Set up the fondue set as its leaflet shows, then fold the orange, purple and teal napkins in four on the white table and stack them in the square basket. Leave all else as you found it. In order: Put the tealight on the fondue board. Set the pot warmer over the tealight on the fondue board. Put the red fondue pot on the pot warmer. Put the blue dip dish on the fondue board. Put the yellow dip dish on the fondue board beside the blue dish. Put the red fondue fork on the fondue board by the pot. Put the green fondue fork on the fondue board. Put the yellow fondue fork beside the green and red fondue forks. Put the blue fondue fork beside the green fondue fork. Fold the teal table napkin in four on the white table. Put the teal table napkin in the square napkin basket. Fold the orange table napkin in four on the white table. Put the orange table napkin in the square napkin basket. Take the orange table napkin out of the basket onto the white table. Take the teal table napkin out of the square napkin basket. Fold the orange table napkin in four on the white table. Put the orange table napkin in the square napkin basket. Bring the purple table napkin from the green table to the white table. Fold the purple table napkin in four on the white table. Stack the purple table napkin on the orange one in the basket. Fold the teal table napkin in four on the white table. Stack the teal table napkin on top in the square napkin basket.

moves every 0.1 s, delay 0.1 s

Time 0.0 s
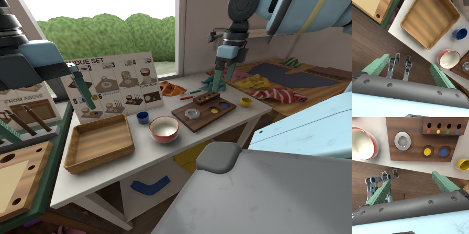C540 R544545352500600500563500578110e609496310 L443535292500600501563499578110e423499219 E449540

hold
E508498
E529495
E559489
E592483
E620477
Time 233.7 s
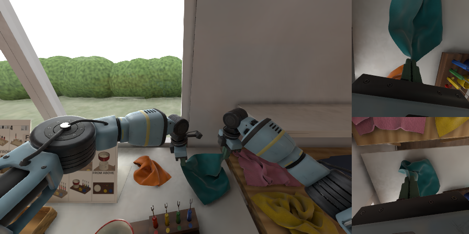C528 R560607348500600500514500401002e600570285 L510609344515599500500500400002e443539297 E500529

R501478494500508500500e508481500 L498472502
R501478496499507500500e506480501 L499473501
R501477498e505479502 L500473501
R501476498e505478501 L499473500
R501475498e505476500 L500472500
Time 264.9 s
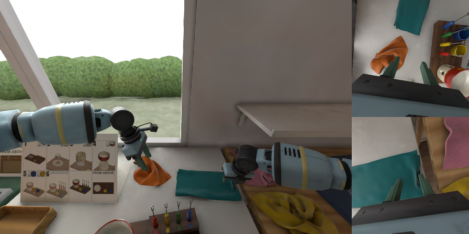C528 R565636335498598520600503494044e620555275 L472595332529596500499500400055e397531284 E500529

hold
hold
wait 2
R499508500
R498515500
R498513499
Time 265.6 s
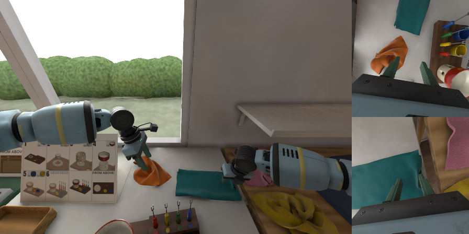C528 R565637336498598520600504493044e619556276 L472595332529596500499500400055e397531284 E500529

hold
R500502500
hold
R500502500500500501495
hold
hold
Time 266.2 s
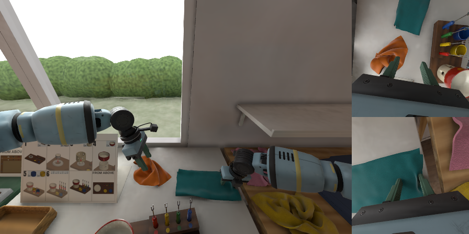C528 R564640336498598520600503493044e619557276 L472595332529596500499500400055e397531284 E500529

hold
R500502500499500500493
hold
hold
hold
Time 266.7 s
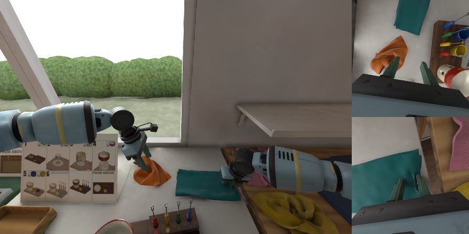C528 R564640336498598520600503493032e618557276 L472595332529596500499500400055e397531284 E500529

R500501500500500501493
hold
hold
hold
R500502500500500500493
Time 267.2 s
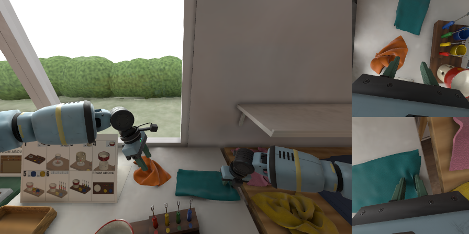C528 R564640336497598520600504493025e619557276 L472595332529596500499500400055e397531284 E500529

hold
hold
hold
R500501499500500500494
hold
R500501500
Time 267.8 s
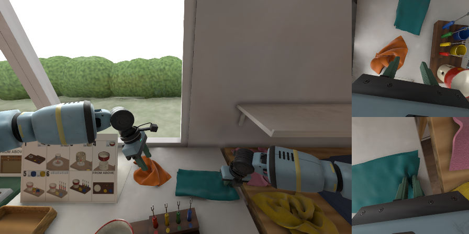C528 R564640336498598520600504493012e619557276 L472595332529596500499500400055e397531284 E500529

hold
R500501500500500501494
R500501500500500500494
R500502500500500500500
hold
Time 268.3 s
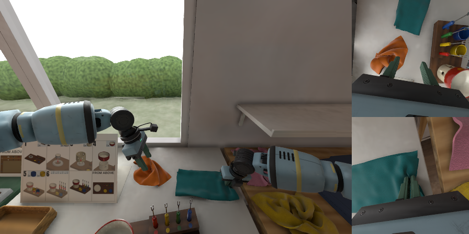C528 R564640336498598520600504494005e619557276 L472595332529596500499500400055e397531284 E500529

hold
R500501500500500500495
hold
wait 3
R500502500500500500540
R500502500500500500540
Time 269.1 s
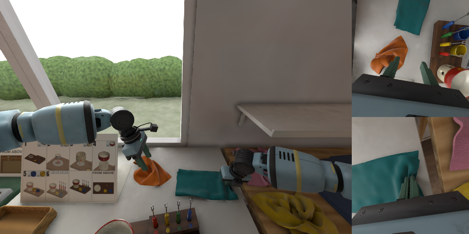C528 R564640336497598520600504494002e619557276 L472595332529596500499500400055e397531284 E500529

R500501499500500500538
hold
hold
hold
R501502500
hold
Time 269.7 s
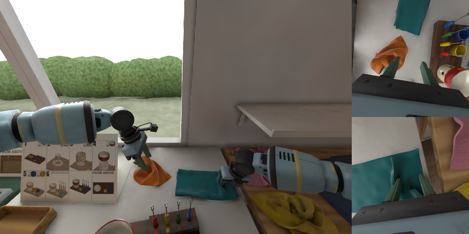C528 R564640336498598520600504494045e619557276 L472595332529596500499500400055e397531284 E500529

hold
R499498500499501498500
R497495500500501497500
R497495501500500498500
R498498501500500499500
hold
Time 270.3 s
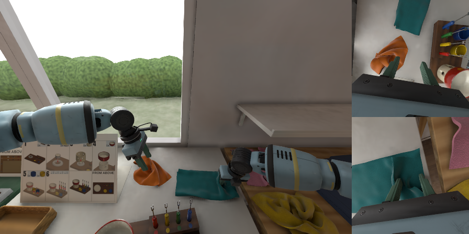C528 R563639335501598520600501493046e618557277 L472595332529596500499500400055e397531284 E500529

hold
hold
R500505500
R500509500
R500508499
hold
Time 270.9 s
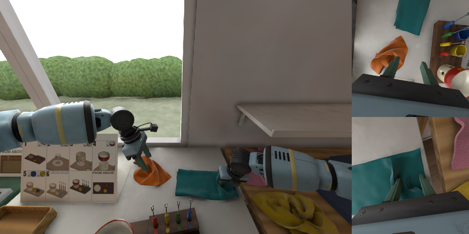C528 R563640336501598520600501493045e617558278 L472595332529596500499500400055e397531284 E500529

hold
hold
hold
R501504499499500500495
hold
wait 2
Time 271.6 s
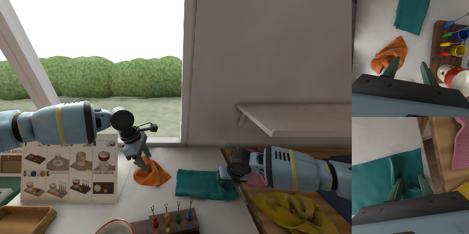C528 R563640336501598520600501493041e617558278 L472595332529596500499500400055e397531284 E500529

R501504499500500499494
hold
hold
hold
R501504499499500500493
hold
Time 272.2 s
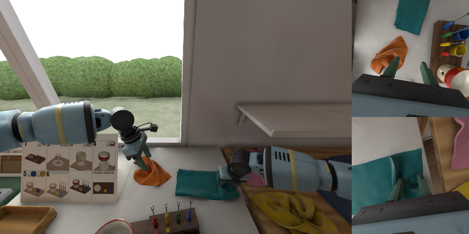C528 R563640336501598520600500493035e617558278 L472595332529596500499500400055e397531284 E500529

hold
hold
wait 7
R502499500500500500503e501496500
R504494499500500500507e502493499
R504487500
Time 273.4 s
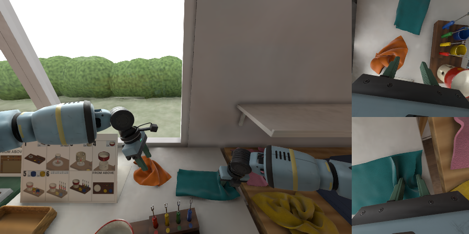C528 R563640335501598520600501493035e617557278 L472595332529596500499500400055e397531284 E500529

R502482500500500500508
R500481499
R500481500500500500503
R500485501
R500491500
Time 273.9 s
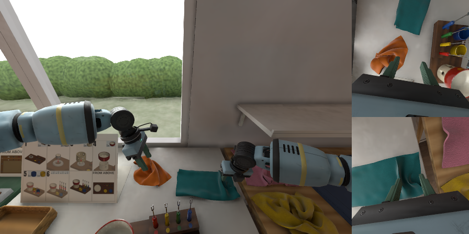C528 R564631336501598520600501493046e619553276 L472595332529596500499500400055e397531284 E500529

R500495500
hold
hold
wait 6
R492500501
R483500503
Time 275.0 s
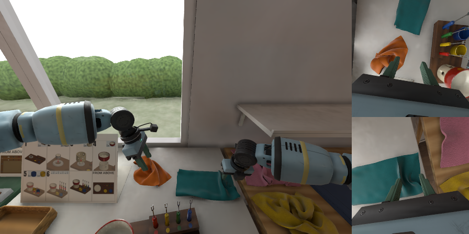C528 R564629336501598520600501493046e620552276 L472595332529596500499500400055e397531284 E500529

R476501504
R471501504500500500497e480499516
R469501504500500500497
R469501505
R471506504
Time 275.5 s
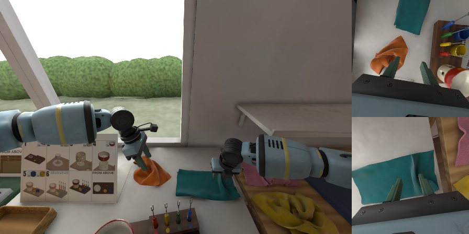C528 R552629337501598520600501493043e611552283 L472595332529596500499500400055e397531284 E500529

R474512503
R481520502
R489524501
R500519500
R508509500e503501498
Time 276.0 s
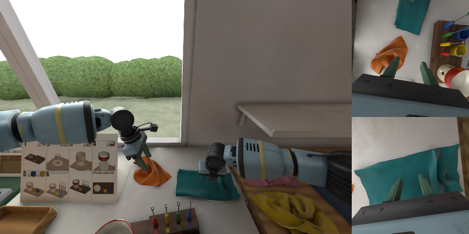C528 R540637339501598520600501493043e601558288 L472595332529596500499500400055e397531284 E500529

R507503500
hold
R501501500
hold
hold
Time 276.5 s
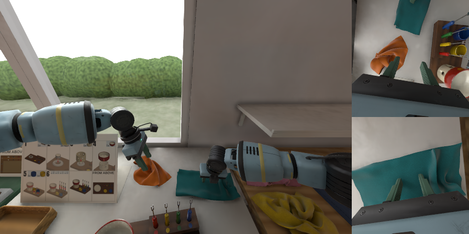C528 R542639339501598520600501493043e602558287 L472595332529596500499500400055e397531284 E500529

R504499499
R508500499
R512500499
R514500499
R515500499
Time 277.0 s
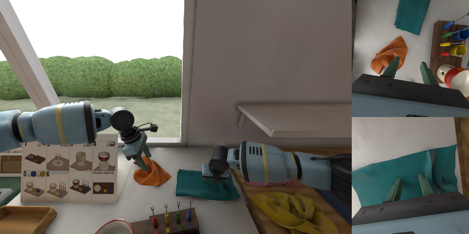C528 R545639339501598520600501493043e604558286 L472595332529596500499500400055e397531284 E500529

R515500499
R515500499
R515500499
R515500498
R515500498
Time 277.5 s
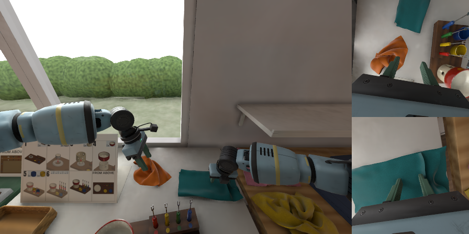C528 R552639338501598520600501493043e610558283 L472595332529596500499500400055e397531284 E500529

R516500499e509497494
R515500499e509496494
R515500499e510496493
R515501498
R512500499
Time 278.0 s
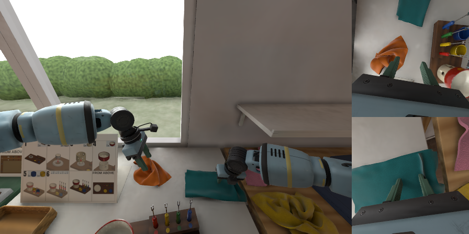C528 R561639337501598520600501493043e615556279 L472595332529596500499500400055e397531284 E500529

R507500499
R503500500
R501500500
hold
hold
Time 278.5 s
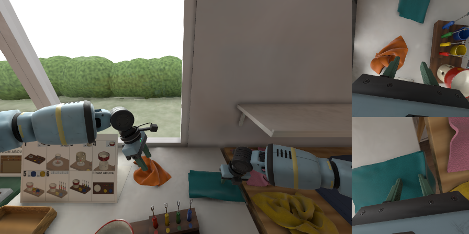C528 R565639337501598520600501493043e617556277 L472595332529596500499500400055e397531284 E500529

hold
hold
hold
hold
hold
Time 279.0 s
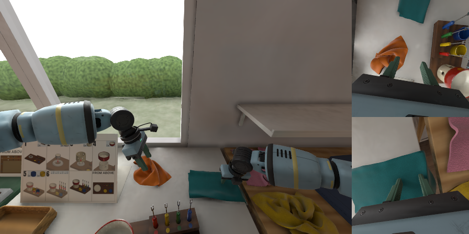C528 R565639337501598520600501493043e617556277 L472595332529596500499500400055e397531284 E500529

hold
hold
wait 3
R499493500
R496487500
R487488500
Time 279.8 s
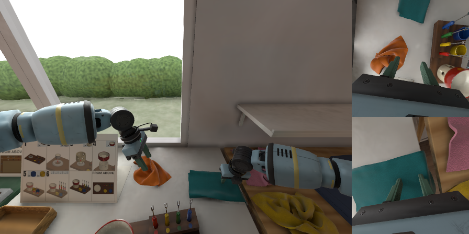C528 R565637337501598520600501493043e617556277 L472595332529596500499500400055e397531284 E500529

R477495500
R472498501
R471500501e482500513
R471500500e481499513
R472500500e481501512
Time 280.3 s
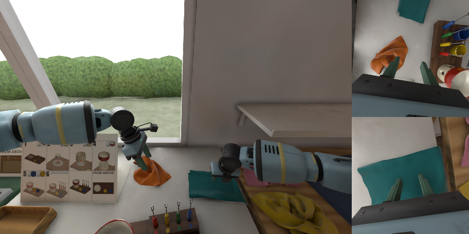C528 R552635337501598520600501493043e611555282 L472595332529596500499500400055e397531284 E500529

R474504500e482504510
R477509500e483506509
R485511500
R492511500
R497506500
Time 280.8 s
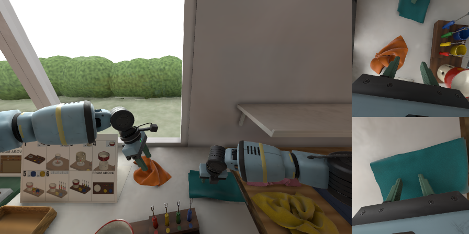C528 R541638337501598520600501493043e602557287 L472595332529596500499500400055e397531284 E500529

hold
hold
R497500500
R494500500
R490500500
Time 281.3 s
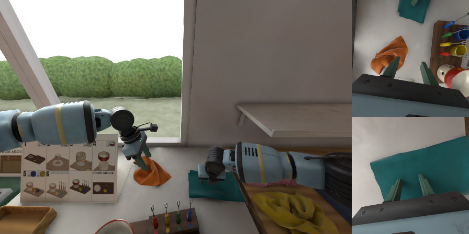C528 R539639337501598520600501493043e601558288 L472595332529596500499500400055e397531284 E500529

R487500500
R486500500
R487500500
R487500500
R487500500
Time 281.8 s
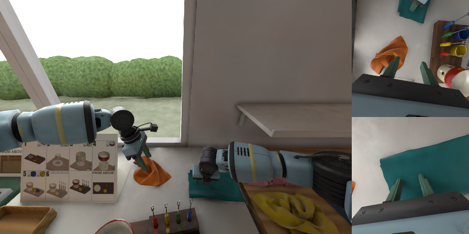C528 R533639337501598520600501493043e596559290 L472595332529596500499500400055e397531284 E500529

R487500499
R487500499
R487500500e489498504
R487500500
R490500500
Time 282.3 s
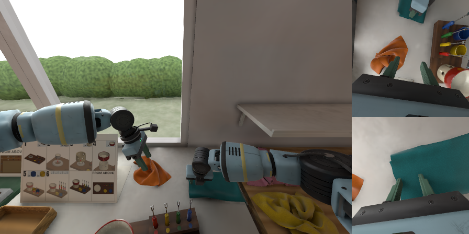C528 R526640337501598520600501493043e590560292 L472595332529596500499500400055e397531284 E500529

R494500499
R497500500
hold
hold
hold
R501491500
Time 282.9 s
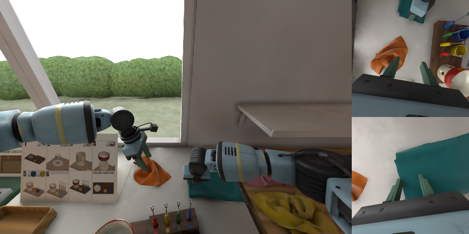C528 R523640336501598520600501493043e588560293 L472595332529596500499500400055e397531284 E500529

R505483500
R515483500
R526489499
R532493498e527492490
R534496498e527492489
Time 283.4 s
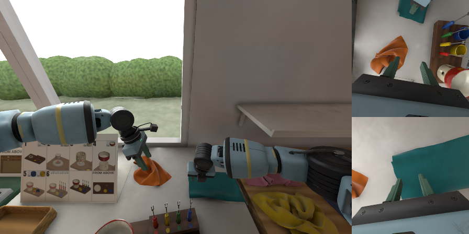C528 R529633336501598520600501493043e594557291 L472595332529596500499500400055e397531284 E500529

R534498499
R534499499
R534498499
R534499499
R534500499
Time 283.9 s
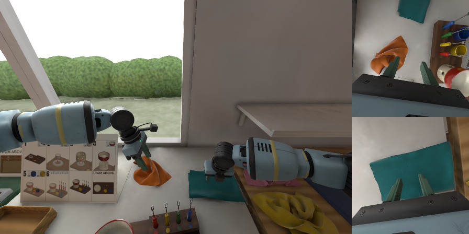C528 R547632336501598520600501493043e609554284 L472595332529596500499500400055e397531284 E500529

R532502499e520497485
R525503499e514496489
R517503500
R508503500
hold
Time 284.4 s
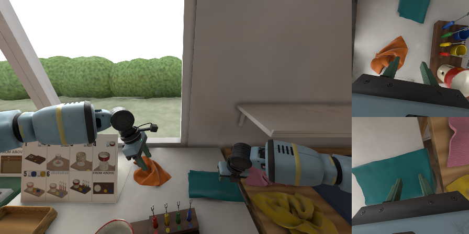C528 R562633336501598520600501493043e617554278 L472595332529596500499500400055e397531284 E500529

hold
hold
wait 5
R493500501499500500500
R486500502498500500500
R479500502496500500500
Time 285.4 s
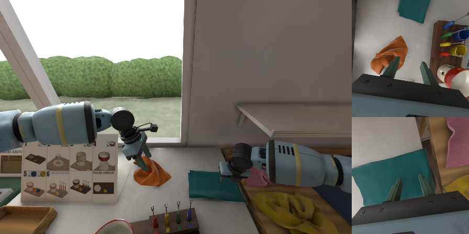C528 R561633336501598519600501493043e617554278 L472595332529596500499500400055e397531284 E500529

R474501502495500500500
R472501503495500500500
R473502502495500500500
R474505501496500500500e477502513
R476508501497500500500e479503511
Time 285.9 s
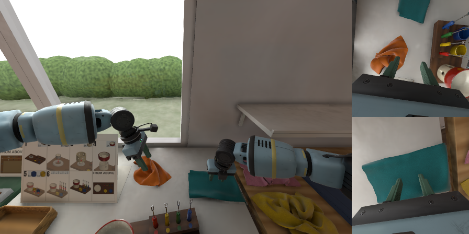C528 R548634337501599511600500493043e606556285 L472595332529596500499500400055e397531284 E500529

R483509501e485505507
R491509500e492505503
R496506500
hold
R500500500
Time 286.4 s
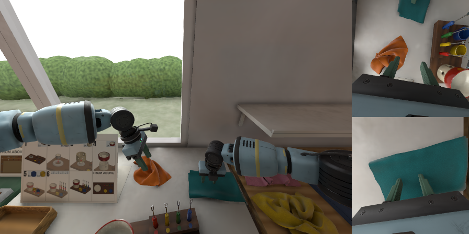C528 R540638337501600508600500493043e599558289 L472595332529596500499500400055e397531284 E500529

hold
R501500500
R501505500
R500509500
R500508500
R500503500
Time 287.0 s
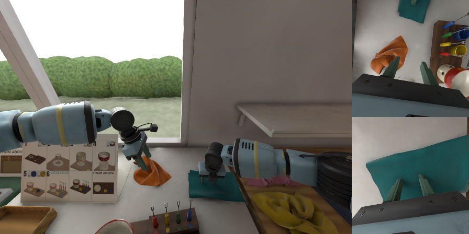C528 R541640337501600508600500493043e598559289 L472595332529596500499500400055e397531284 E500529

hold
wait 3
R497501500
R493501500
R489501500
R487501500
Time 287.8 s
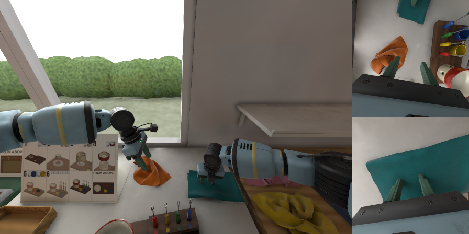C528 R539641337501600508600500493043e597559289 L472595332529596500499500400055e397531284 E500529

R487501500
R487501500
R487501500
R487501500
R486501499
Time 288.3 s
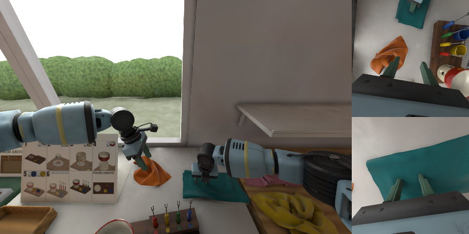C528 R532641337501600508600500493043e593560291 L472595332529596500499500400055e397531284 E500529

R486501499
R486501500e489498504
R487501500
R490501500
R493501500
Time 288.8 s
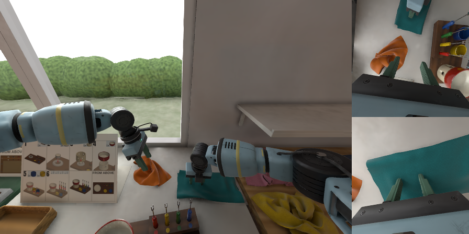C528 R525640337501600508600500493043e587560293 L472595332529596500499500400055e397531284 E500529

hold
hold
hold
R500493500
R502486500
R510482500502500500500
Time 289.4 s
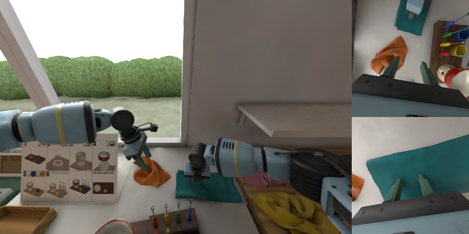C528 R524640336501600508600500493043e586560293 L472595332529596500499500400055e397531284 E500529

R519484499504500500500
R526488499504500500500
R529492498503500500500
R530495498503500500500e526492489
R529496498503500500500e526492488
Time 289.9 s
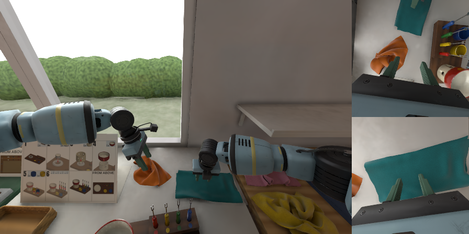C528 R534632336501599514600500493043e597555290 L472595332529596500499500400055e397531284 E500529

R530497498502500500500e525495487
R530499498502500500500e525497486
R530498499503500500500
R530500498502500500500
R530502498
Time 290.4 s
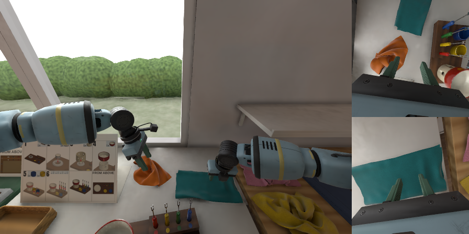C528 R550631335500598519600501493043e611553283 L472595332529596500499500400055e397531284 E500529

R528506498
R521507499500500500500
R514505500
R507502499
hold
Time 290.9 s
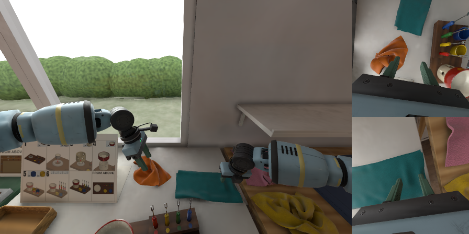C528 R563633335500598520600501493043e619554276 L472595332529596500499500400055e397531284 E500529

hold
hold
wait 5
R500504500
R500507500
R500510500e497501502
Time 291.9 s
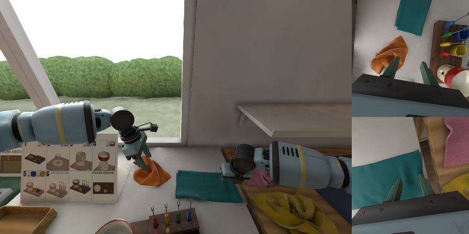C528 R564634334500598520600501493043e619554276 L472595332529596500499500400055e397531284 E500529

R500511501
R500512501
R501512499500500499500
R500509500
R500506500
